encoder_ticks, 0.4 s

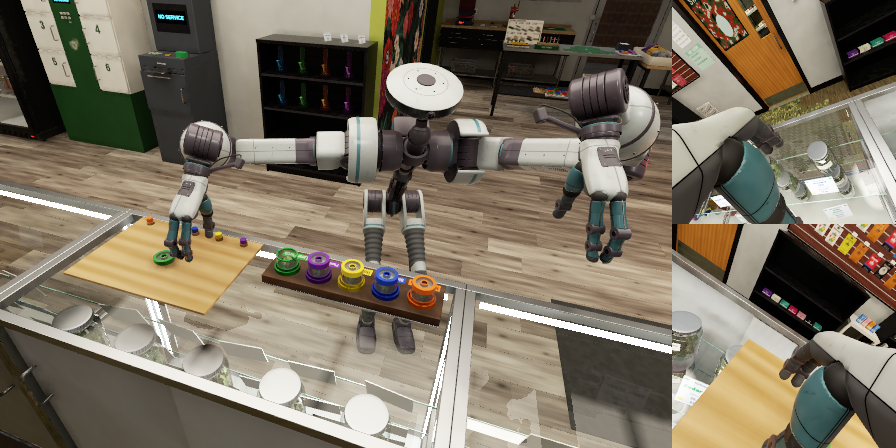R joints 1 87 61 107 74 -83 32, 629 -635 82, 2 -1 -100, 94 -33 2, 82, tips 21 6 153, 34 109 155, 9 109 154. L joints 146 39 -73 87 76 -95 46, 832 172 264, 0 0 -100, -100 0 0, 119, tips 21 14 152, 30 -130 154, 6 -130 154. Torso joints 282. Base. Camera 1462 -301 678, -84 2 -54, 1 100 2
2055,3034,2741,3270,2891,1105,2414,82,21,6,153,34,109,155,9,109,154,3707,2488,1215,3035,2916,969,2566,119,21,14,152,30,-130,154,6,-130,154,282,0,0,2048

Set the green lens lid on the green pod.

2003,2995,2804,3180,2895,1125,2284,83,21,6,153,34,109,155,8,109,155,3707,2488,1215,3034,2916,968,2565,119,21,14,152,30,-130,154,6,-130,154,282,0,0,2048
